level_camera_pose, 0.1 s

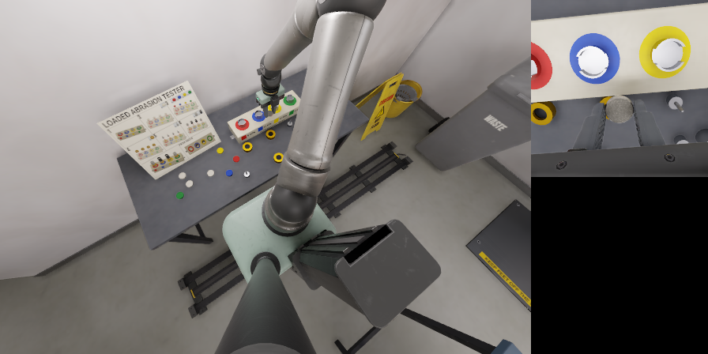R 19 640 572, 0 100 0, 85 0 53, 32. Base. Camera 755, 0 93 37, 100 0 0
R505660393500600500585500553032 B500500500

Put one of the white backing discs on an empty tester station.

R514660403500600500585500553030
